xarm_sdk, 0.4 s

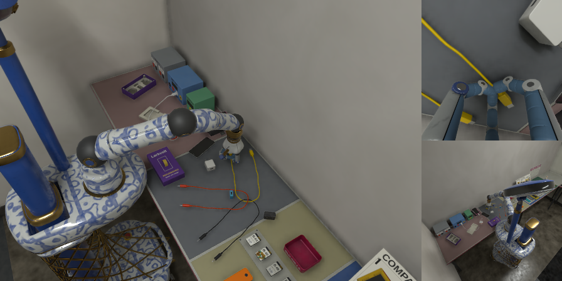R 615 -68 -3, 4 5 -100, 10 99 6, 0, tips 0 2 131, 9 5 130, -8 6 131. Base. Camera 18 -869 1180, 35 59 -73, 86 -51 0
arm.set_servo_cartesian([615.1, -68.3, -2.8, 176.8, 2.1, 174.0])
arm.set_gripper_position(0)
arm.move_thumb(0.0, 1.8, 130.5)
arm.move_index(8.8, 4.7, 130.2)
arm.move_middle(-8.0, 5.9, 130.6)
base.move(0.0, 0.0, 0.0)

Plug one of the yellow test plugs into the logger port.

arm.set_servo_cartesian([614.8, -67.9, 20.8, 176.8, 2.1, 174.0])
arm.set_gripper_position(83)
arm.move_thumb(0.0, 16.8, 117.7)
arm.move_index(-11.0, -6.3, 113.3)
arm.move_middle(11.0, -6.1, 112.7)
base.move(0.2, 0.1, 0.0)
